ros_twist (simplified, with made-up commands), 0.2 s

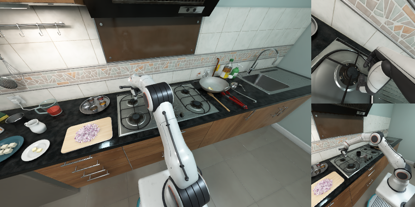R 847 96 40, 0 0 -100, 99 -12 0, 19, tips 24 38 155, 24 95 156, 9 61 105, -14 57 94, -31 55 85. Base. Head -16 42. Camera 23 133 679, 71 -21 -67, -28 -96 0

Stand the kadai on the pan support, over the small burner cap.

twist: {linear: {x: 0.029, y: -0.005, z: -0.043}, angular: {x: -0.01, y: 0.07, z: 0.44}}
gripper: {position: 0.018}
thumb: {thumb_x: 0.000, thumb_y: 0.000, thumb_z: 0.000}
index: {index_x: 0.000, index_y: 0.000, index_z: 0.000}
middle: {middle_x: 0.000, middle_y: 0.000, middle_z: 0.000}
ring: {ring_x: 0.000, ring_y: 0.000, ring_z: 0.000}
little: {little_x: 0.000, little_y: 0.000, little_z: 0.000}
cmd_vel: {linear: {x: 0.000, y: 0.000}, angular: {z: 0.00}}
head: {pan: 0.00, tilt: 0.00}
